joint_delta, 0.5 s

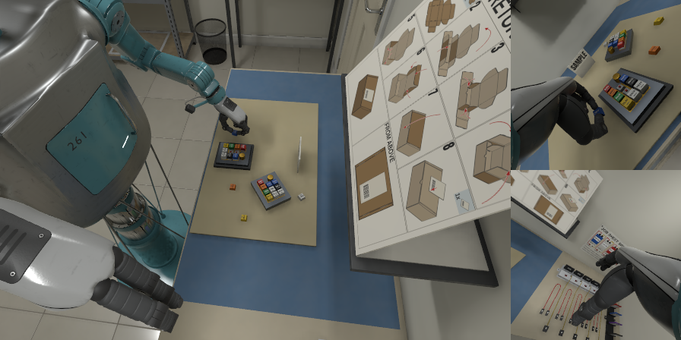R joints 126 54 -80 97 -92 97 -137, 472 -287 529, 0 0 -100, 100 0 0, 96, tips 15 -12 123, 21 106 124, 4 106 125. L joints -22 33 1 132 18 -66 20, 328 303 47, 0 0 -100, -100 3 0, 4, tips 18 -32 107, 18 -59 109, 6 -44 68. Torso joints 404. Base. Camera 628 -307 818, -20 52 -83, 95 32 -3

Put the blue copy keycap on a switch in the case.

L606350381498277356603496t500499498i500504498m500500500
